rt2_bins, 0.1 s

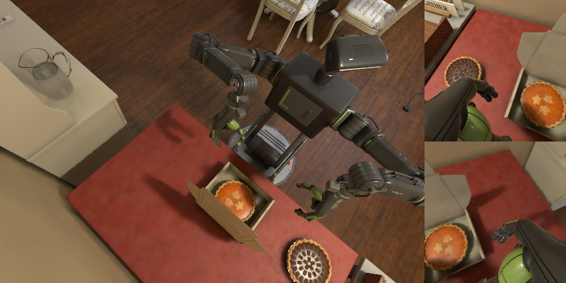R 445 -103 254, -2 57 -82, 64 -63 -45, 73, tips 15 3 125, 24 90 125, 6 92 125, -10 40 66, -22 39 59. L 443 205 252, -1 -57 -82, -64 -63 44, 70, tips 15 -6 124, 23 -91 125, 6 -91 125, -10 -40 66, -21 -39 60. Base. Camera 796 25 1005, -36 -21 -91, -66 74 10

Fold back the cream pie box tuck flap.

0 145 130 136 130 119 139 120 128 131 128 128 126 128 128 125 128 128 128 128 128 128 128 145 128 135 126 119 118 132 128 126 128 128 130 128 128 131 128 128 128 128 128 128 128 128 128 128
